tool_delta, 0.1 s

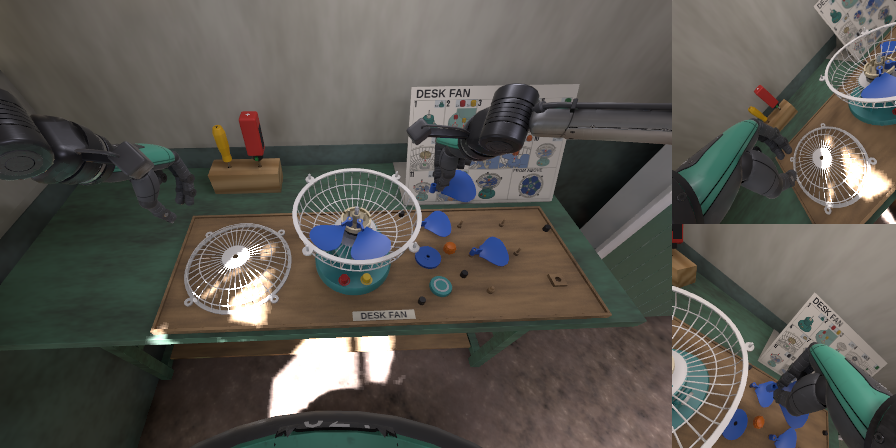R 203 387 436, 3 100 1, 1 -1 100, 0, tips 15 36 124, 17 50 125, 6 45 63, -10 42 57, -21 42 51. L -254 339 323, 0 100 0, -22 0 -98, 23, tips 15 -28 124, 24 -66 125, 7 -65 126, -10 -40 66, -21 -39 60. Base. Head 0 49. Camera 1429, 0 76 64, 100 0 0

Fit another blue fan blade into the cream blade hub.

R549480478501499499501t502512496i501493497m500500500r500500499l500500500 L500500501500500500499t500500500m500500500r500499500l500500499 B500500500 E500500
